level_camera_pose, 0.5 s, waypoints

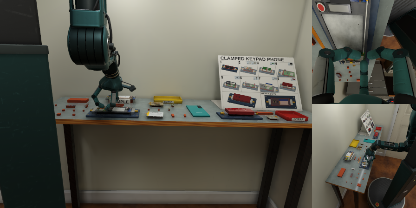R -211 263 813, -25 97 -1, -43 -12 -89, 16, tips 0 -16 136, 14 8 136, -14 8 136. Base. Camera 296, 1 28 96, 100 -3 0
R447566453475597499457488411016t500500500i500500500m500500500 B500500500

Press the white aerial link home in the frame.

R450564453481598500444489418006t500504500i496498500m504498500
